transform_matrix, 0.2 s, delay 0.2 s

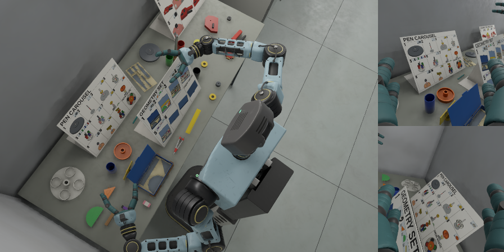R 519 -196 394, 35 93 -8, 86 -29 41, 112, tips 19 -66 131, 19 66 131, -19 66 131, -19 -66 131. L 325 337 310, 81 -58 -7, -57 -82 4, 112, tips 19 66 131, 19 -66 131, -19 -66 131, -19 66 131. Base. Camera 95 367 1560, 14 -33 -93, -79 -60 9
right matrix: -0.360 0.865 0.350 0.519 0.215 -0.288 0.933 -0.196 0.908 0.411 -0.082 0.394; gripper: 0.112; thumb: 0.019 -0.066 0.131; index: 0.019 0.066 0.131; middle: -0.019 0.066 0.131; ring: -0.019 -0.066 0.131
left matrix: 0.079 -0.575 0.815 0.325 -0.009 -0.818 -0.576 0.337 0.997 0.038 -0.070 0.310; gripper: 0.112; thumb: 0.019 0.066 0.131; index: 0.019 -0.066 0.131; middle: -0.019 -0.066 0.131; ring: -0.019 0.066 0.131
base: 0.000 0.000 0.000

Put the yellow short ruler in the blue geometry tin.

right matrix: -0.359 0.865 0.350 0.521 0.213 -0.290 0.933 -0.199 0.909 0.409 -0.080 0.393
left matrix: 0.081 -0.575 0.814 0.327 -0.012 -0.818 -0.576 0.333 0.997 0.037 -0.073 0.311
base: 0.016 -0.054 -0.151
